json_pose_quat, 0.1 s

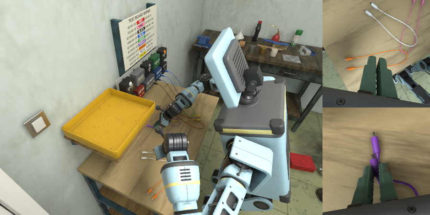R 582 -38 19, 57 24 -79, 40 -92 1, 11. L 352 299 276, 34 -28 -90, -64 -77 0, 4. Base. Camera 143 738 981, 34 -67 -66, -89 -46 1
{"right": {"position": [0.582, -0.038, 0.019], "rotation": [0.063, -0.926, -0.194, -0.319], "gripper": 0.011}, "left": {"position": [0.352, 0.299, 0.276], "rotation": [0.077, 0.916, -0.332, 0.214], "gripper": 0.004}, "base": [0.000, 0.000, 0.000]}

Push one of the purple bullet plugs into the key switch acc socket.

{"right": {"rotation": [0.064, -0.926, -0.195, -0.318], "gripper": 0.001}, "left": {"gripper": 0.007}}
